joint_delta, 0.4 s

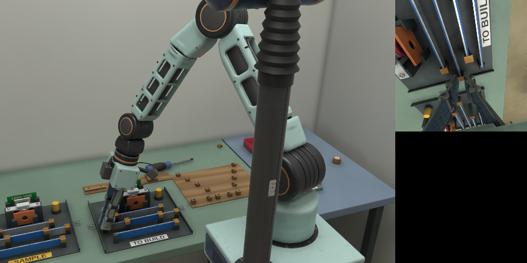R joints -19 33 22 121 11 17 -64, 355 338 43, 0 32 -95, -100 0 0, 14. Torso joints 383. Base. Camera -694 529 803, 83 -36 -43, -38 -92 3

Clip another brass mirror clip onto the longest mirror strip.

R496499498500499501503510 B500500500
